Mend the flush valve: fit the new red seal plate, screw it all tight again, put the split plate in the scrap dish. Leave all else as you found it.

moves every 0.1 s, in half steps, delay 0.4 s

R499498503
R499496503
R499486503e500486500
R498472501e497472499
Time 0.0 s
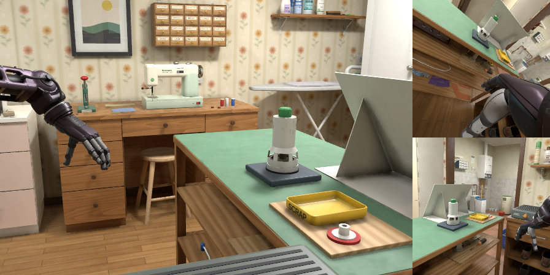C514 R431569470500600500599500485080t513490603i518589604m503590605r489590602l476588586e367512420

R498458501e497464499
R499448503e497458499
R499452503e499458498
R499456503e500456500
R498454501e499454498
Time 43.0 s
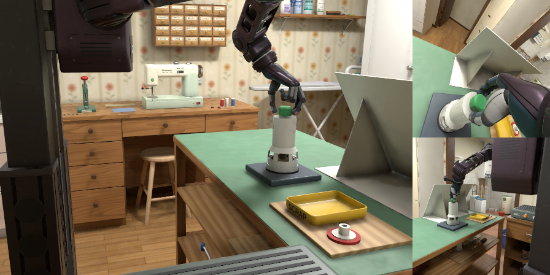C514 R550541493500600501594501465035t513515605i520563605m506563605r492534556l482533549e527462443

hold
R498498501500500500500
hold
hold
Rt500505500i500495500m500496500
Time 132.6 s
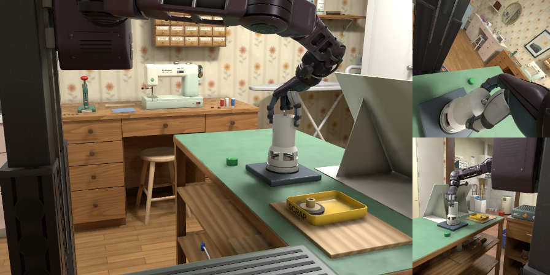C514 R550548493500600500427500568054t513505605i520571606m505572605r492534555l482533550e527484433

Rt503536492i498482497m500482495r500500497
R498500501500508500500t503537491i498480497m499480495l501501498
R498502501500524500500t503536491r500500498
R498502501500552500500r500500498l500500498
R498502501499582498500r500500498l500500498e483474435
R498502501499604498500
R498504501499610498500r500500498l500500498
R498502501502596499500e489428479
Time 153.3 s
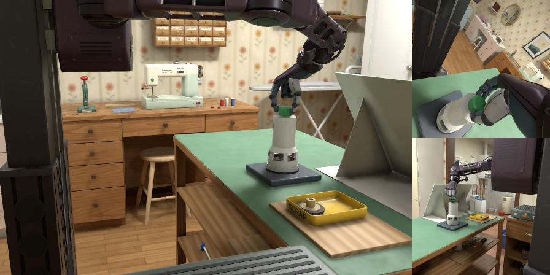C514 R551540493500600500427500568029t513518604i520559605m506559605r492534555l482533550e527481431

Rt501513498i499496499m500496499r500500497l500500498
Rt501514497i499495498m499495498
Rt501510498i499495499m499496499l501500498
R496498502500510500500i499494499m500495499r500500498l501501498
R496498502499526498500r500500498
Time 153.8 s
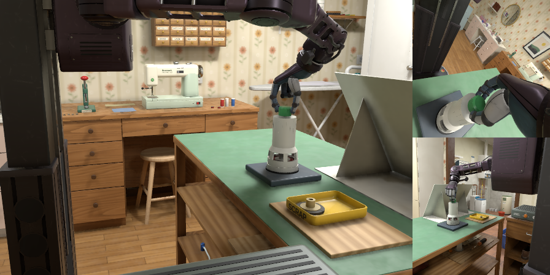C514 R551540493500600500427500568027t513518604i520557605m506558605r492534555l482533550e527481431

R498498501497556499500r500500498l500500498
R498500501497588499500
R498500501500606500500t501510498r500500498l500500498
R498500501502606499500t501511497m499495498r500500498e477436449
R498500501502596499500t501513497i499493498m499494498l500500498
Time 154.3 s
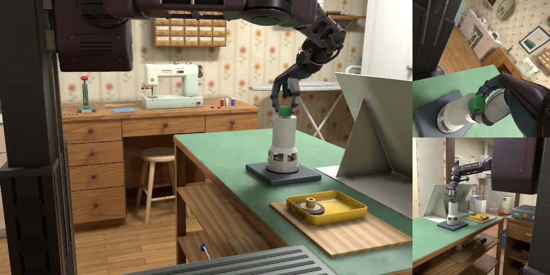C514 R551540493501600500435501576025t512519604i520557605m506557605r492534551l483534547e527481429

R498498501502574499500t502514497m499493498r499501498l500501498
R499498503502554499500i499492498
R499500503502542499500i499493498
R498500501500538500500t501510498i499495499m500496498r500501499l500501499e498434541
R496500500498538501500
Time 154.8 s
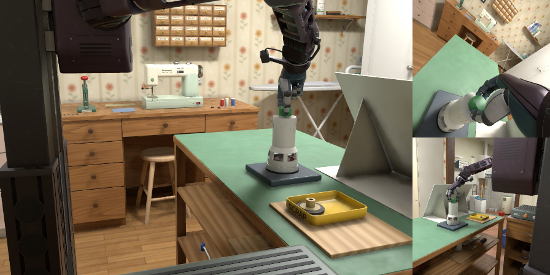C514 R551540493500600499512501599025t512520604i520557605m505558605r492534549l482533544e522470417

R496500502499542503500r500501499
R496502502500566500500e503580452
R499500498499596498500t503511497i499494498m500494498
R501498497501616497500t503512497m500492498
R500498500501622497500i499492498e524536553
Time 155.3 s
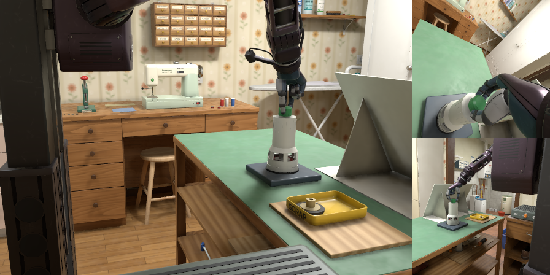C514 R550540493500600499546501589025t511520604i520557605m505558605r492535547l482535542e521455424

R500498500499624498500t500511497e527496589
R498500501499624498500e523458621
R497500499499622498500t499512497e510434636
R496498497499624498500e496434643
R496498497497622499500e483444636
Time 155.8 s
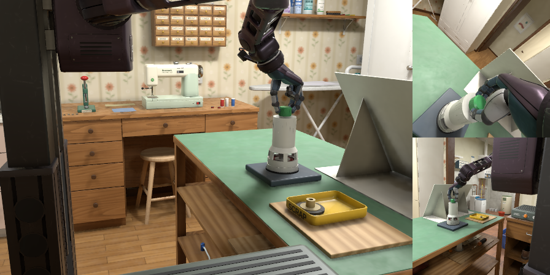C514 R551541493500600500597500525023t514521604i520557605m505558605r492536547l482535542e524470422

R495498498499618498500e475458624
R496498500500586500500e481478586
R496498500500542500500
hold
hold
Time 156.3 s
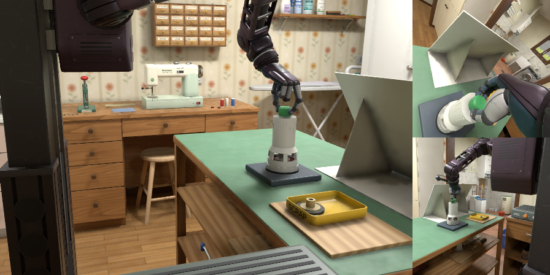C514 R551541493500600499571499430023t513520604i521556605m505557605r492536547l482535542e526457454

hold
Rt499508498i499496499m500496498
R496498500502494499500t500501500i500499500m500499500
R494498501503482501500t500498500i500502500m500502500
R494498501501462502500t500496500i500504500m500504500
R496500500501428502500t499496500i500504500m500504500
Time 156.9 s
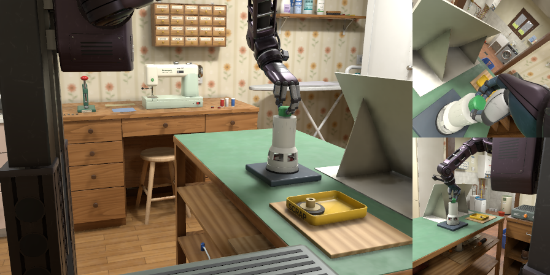C514 R551541493501600499548499412023t513520604i520556605m505557605r492536547l482535542e523454465

R497500499501398502500e508494427
R498500501500382500500t500499500i500503500m500502500r500500501l500499501e511504402
R498500501500378500500r500498505l500498504e511522380
R496498504501378502500i499502500e507544362
R495498503501376502500r500499503e498568344
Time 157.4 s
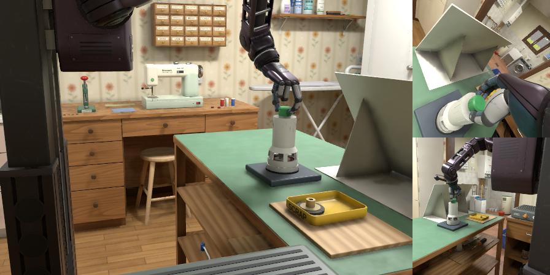C514 R551540493500600499574499433032t513516604i521560605m505561605r492536547l482535542e523452462

R498498501503378501500r500500502l501500504e485574355
R499498498502382499500r500500502e477546393
R500498500502404499500
R500498504502426499500r500500502
R498498505503444501500r500500502
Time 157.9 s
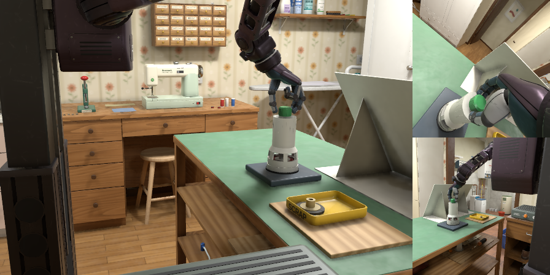C514 R550541493499600498596501529034t513516604i520563605m505563605r492534551l482533546e525459432

R497498504503448501500l500499501
R500498500502452499500e497452530
R503496501501456497500r500500501
R502498504499460498500
R498498501500460500500
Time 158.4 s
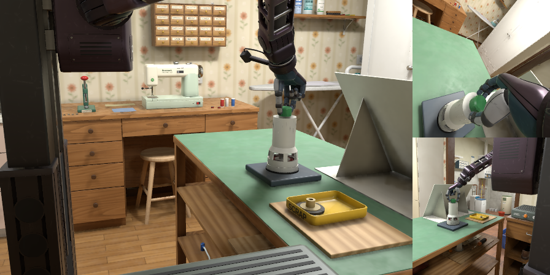C514 R550541493500600499555501584035t513515604i520563605m505563605r492534554l482533549e522461420

R497500499500462500500
R497500499500462500500
R496500502500458500500
R497500504498432501500
R498500501498404501500e519556538
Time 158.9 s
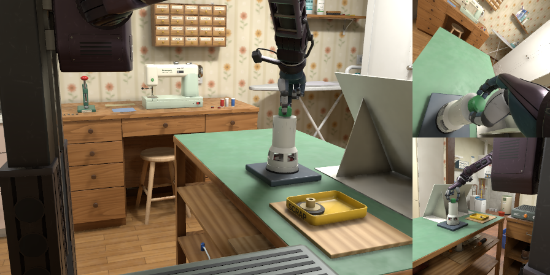C514 R551540493501600499522501598035t513515604i520563605m505563605r492534555l482532550e522462420

R498500501500384500500
R497498504503382501500
R496498504501418502500
R497498504500462500500
hold
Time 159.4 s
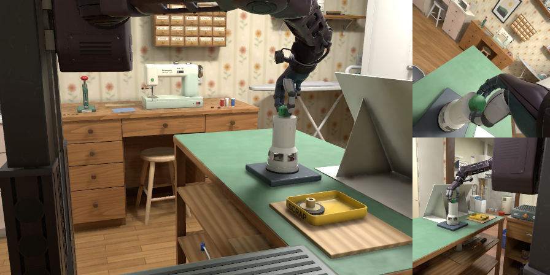C514 R551541493500600499466501594035t513515604i520563605m505563605r492534556l482532550e524476420

hold
R497500499497500499500
Rt500505500i500495500m500495500
hold
Ri500495500
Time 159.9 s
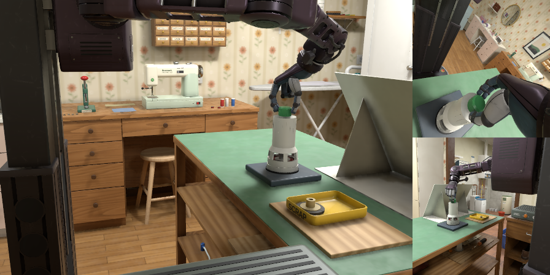C514 R551540493500600500427500568035t513515604i520563605m505563605r492534556l482532550e527482431

Rt499503500i500495500m500495500
Rt500501500i500499500m500499500
Rt500507499i500497499m500497499r500500499l500501499
Rt501513497i499494498m500495498r500500497l501500498
Rt501515496i499493498m500493497
R496500502500508500500t501515496i499492498m500492497l501500498e500492496
R496500502500522500500r500500498l501500498
